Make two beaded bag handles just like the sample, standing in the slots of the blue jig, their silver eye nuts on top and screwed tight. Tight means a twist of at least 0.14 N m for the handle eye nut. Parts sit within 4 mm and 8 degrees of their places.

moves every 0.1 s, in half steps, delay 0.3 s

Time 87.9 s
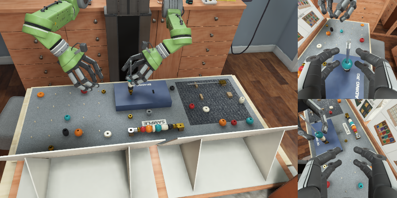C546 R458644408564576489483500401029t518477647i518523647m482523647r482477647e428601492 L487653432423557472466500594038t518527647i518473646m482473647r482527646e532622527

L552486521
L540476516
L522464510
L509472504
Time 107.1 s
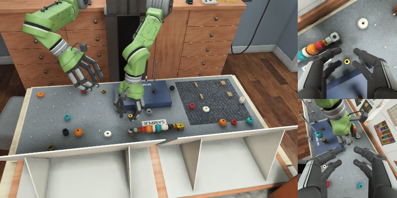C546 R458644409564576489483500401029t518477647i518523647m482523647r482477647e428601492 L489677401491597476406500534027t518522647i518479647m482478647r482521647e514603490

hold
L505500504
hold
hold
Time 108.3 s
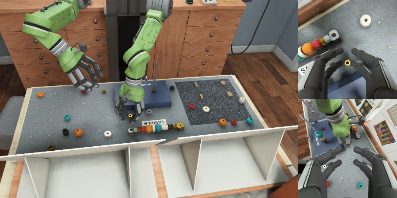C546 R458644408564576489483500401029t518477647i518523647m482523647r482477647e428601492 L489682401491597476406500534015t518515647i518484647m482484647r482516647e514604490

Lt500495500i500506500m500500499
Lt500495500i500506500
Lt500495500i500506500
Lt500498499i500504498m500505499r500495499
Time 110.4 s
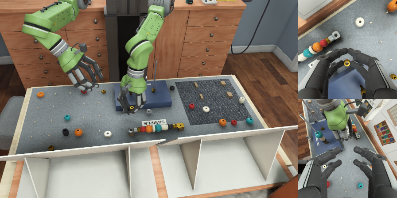C546 R458644408564576489483500401029t518477647i518523647m482523647r482477647e428601492 L491667404488596476411500545000t518507646i518494646m482485646r482514646e517601496

L524424537502538499500
L524424537503538501500
L524424537503538501500
L527424538502538499500
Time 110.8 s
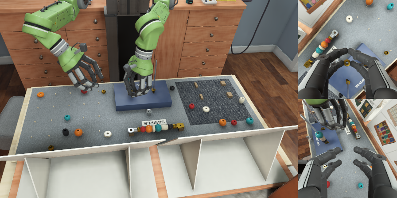C546 R458644408564576489483500401029t518477647i518523647m482523647r482477647e428601492 L495651412483596480426501567000t518507646i518494646m482485646r482514646e521597501

L529426541502538499500
L533432548503536501500
L540448558503530501500
L549468564502522499500
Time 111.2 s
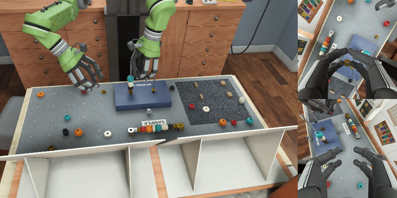C546 R458644408564576489483500401029t518477647i518523647m482523647r482477647e428601492 L500635419478596485447501585000t518507646i518494646m482485646r482514646e525590504

L548490562502512499500
L541506555
L526508533
L510504513
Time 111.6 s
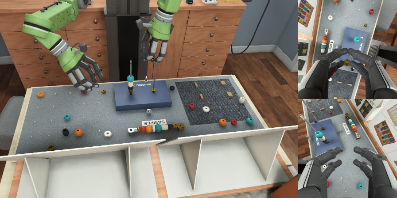C546 R458644408564576489483500401029t518477647i518523647m482523647r482477647e428601492 L509626431476596489464501593000t518507646i518494646m482485646r482514646e529593512

hold
hold
hold
hold
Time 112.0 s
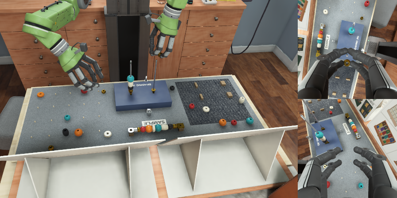C546 R458644409564576489483500401029t518477647i518523647m482523647r482477647e428601492 L513627437476596490465501594000t518507646i518494646m482485646r482514646e530596514

L501498506
hold
hold
hold
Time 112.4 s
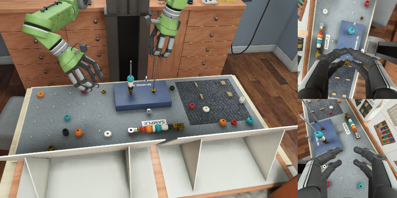C546 R458644408564576489483500401029t518477647i518523647m482523647r482477647e428601492 L513627437476597491465500594000t518507646i518494646m482485646r482514646e530596514

hold
hold
L490508499
L481518495501502502500
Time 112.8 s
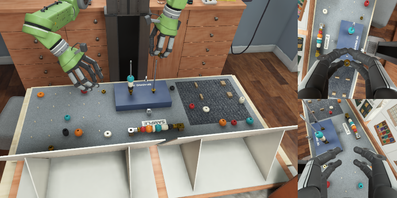C546 R458644408564576489483500401029t518477647i518523647m482523647r482477647e428601492 L513627437476597491465500594000t518507646i518494646m482485646r482514646e530596514

L484522496
L493524500
L499532503499500503500
L505540504497500506500
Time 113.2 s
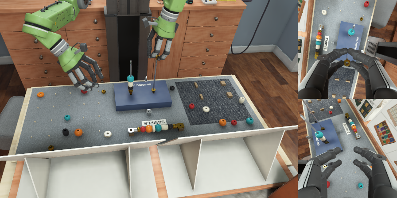C546 R458644409564576489483500401029t518477647i518523647m482523647r482477647e428601492 L510631436475597492466499594000t518507646i518494646m482485646r482514646e529598513

L506534506492500518500
L507520505488500530500
L510512506486500536500
L510512506487500538500
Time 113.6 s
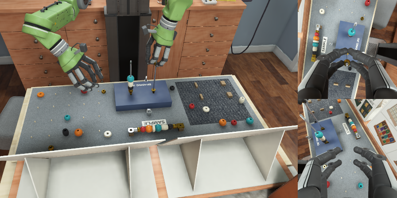C546 R458644408564576489483500401029t518477647i518523647m482523647r482477647e428601492 L510638436469595490466499594000t518507646i518494646m482485646r482514646e530604516

L507514505487500538500
L507514505486498536500
L507514505486498536500
L507518505486500536500
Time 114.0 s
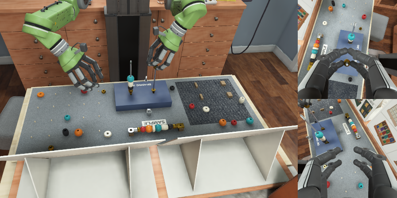C546 R458644409564576489483500401029t518477647i518523647m482523647r482477647e428601492 L511641436445581481466499594000t518507646i518494646m482485646r482514646e535611522

L507538505489500532500
L507562505490500527500
L505582504495500515500t500497501i500502501m500502502r500499502
L501592502499500505500
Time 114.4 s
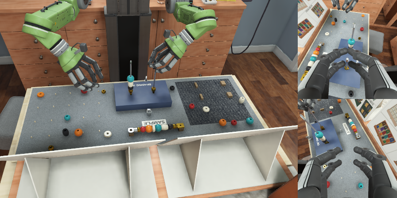C546 R458644409564576489483500401029t518477647i518523647m482523647r482477647e428601492 L512645436427563474466500594000t518507646i518494646m482489645r482510645e537617527

L499586503m500503501r500498501
L499570503m500506499r500495500
L500542504m500502499r500498499
Lt500495497i500508496m500506497r500494497e499534505
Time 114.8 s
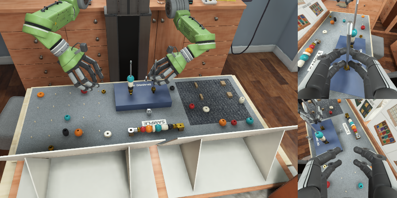C546 R458644408564576489483500401029t518477647i518523647m482523647r482477647e428601492 L512663436422557473466499594000t518506647i518493648m482490647r482510647e538624527

hold
Lt500495498m500506498r500494498
Li500507497
hold
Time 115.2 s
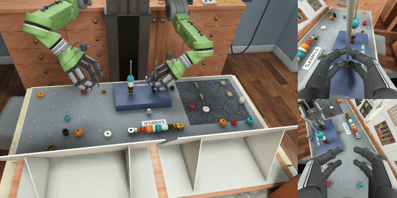C546 R458644409564576489483500401029t518477647i518523647m482523647r482477647e428601492 L512667436423557472466500594000t518506647i518494647m482490646r482510646e538627527

Lt500501499i500501499m500501499r500498499
R501498502 Lt500510500i500491500m500493500r500506500
Lt500516499i500485499m500488500r500511500
Lt500514500i500485500m500488501r500512501
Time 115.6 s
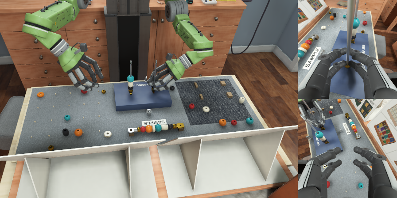C546 R458644409564576489483500401029t518477647i518523647m482523647r482477647e428601492 L512667436423557472466500594000t518506647i518493647m482491646r482510647e538627527

Lm500491500r500509500
Lt500502500i500496500m500496500r500504500
Lm500499500r500501500e499514503
Lm500501500r500499500
